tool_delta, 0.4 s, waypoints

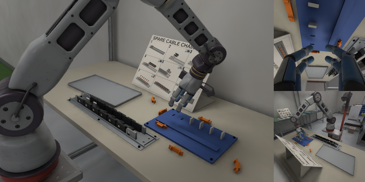R 177 415 783, -30 93 23, -58 1 -81, 32, tips 18 -24 147, 18 24 146, -18 24 146, -18 -24 146. Base. Camera 1341, 1 42 91, 100 -3 0

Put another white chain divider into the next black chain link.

R549481504506495518501t500500500i500500500m500500500r500500500 B500500500
